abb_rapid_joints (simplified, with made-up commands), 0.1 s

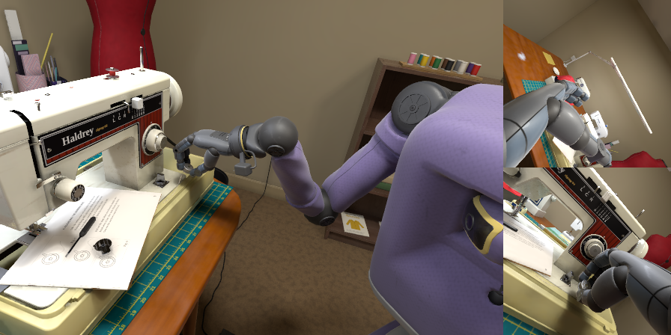R joints 24 19 8 132 -23 -96 32, 504 -454 138, 29 -35 -89, 57 -68 45, 10, tips 17 28 105, 26 54 106, 7 54 106. L joints 75 29 -19 124 63 -64 124, 514 90 487, 5 -98 17, -98 -1 22, 83, tips 17 11 104, 26 -92 107, 7 -92 107. Torso joints 217. Camera 683 62 447, -47 -74 -47, -87 47 14
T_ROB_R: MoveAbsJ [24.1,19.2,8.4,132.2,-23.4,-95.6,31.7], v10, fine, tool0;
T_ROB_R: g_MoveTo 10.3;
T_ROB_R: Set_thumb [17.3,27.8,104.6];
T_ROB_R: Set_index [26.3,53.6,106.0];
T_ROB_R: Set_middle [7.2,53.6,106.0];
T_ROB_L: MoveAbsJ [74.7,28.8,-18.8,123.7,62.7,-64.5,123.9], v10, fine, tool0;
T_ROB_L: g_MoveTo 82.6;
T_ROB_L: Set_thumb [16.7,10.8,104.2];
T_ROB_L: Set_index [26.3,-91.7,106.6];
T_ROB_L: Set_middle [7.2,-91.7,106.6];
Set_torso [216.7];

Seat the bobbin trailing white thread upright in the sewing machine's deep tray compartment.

T_ROB_R: MoveAbsJ [19.7,21.3,17.2,134.1,-17.1,-95.6,29.8], v400, fine, tool0;
T_ROB_R: g_MoveTo 0.0;
T_ROB_R: Set_thumb [17.7,31.5,103.6];
T_ROB_R: Set_index [26.3,50.5,104.8];
T_ROB_R: Set_middle [7.2,52.5,105.8];
